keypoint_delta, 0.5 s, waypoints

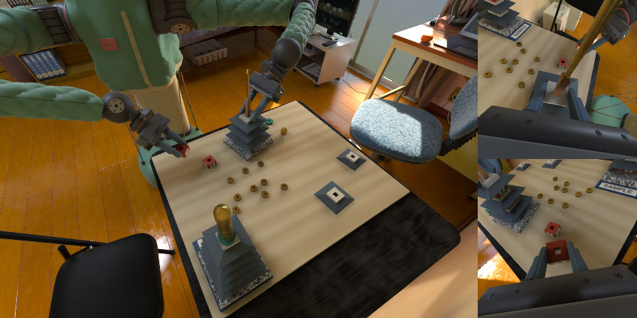R -207 502 464, 72 67 -17, -23 0 -97, 37. L 15 438 550, -56 67 -49, -66 -1 75, 40. Camera 1319, -3 77 64, 100 4 0

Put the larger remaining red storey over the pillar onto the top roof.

R563418531497499460482499477 L505499504489500513512500487
